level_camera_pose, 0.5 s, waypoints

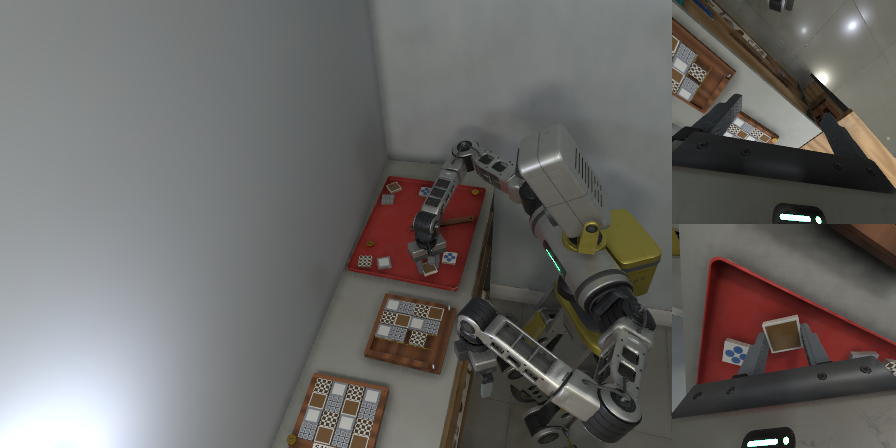R 67 1426 1165, 0 100 0, -96 0 -29, 44. L 126 1169 645, 0 100 0, 19 0 -98, 110. Base. Camera 1466, -12 71 70, 99 16 0
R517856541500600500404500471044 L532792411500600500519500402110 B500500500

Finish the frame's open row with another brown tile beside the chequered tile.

R516848518499600500400499493035
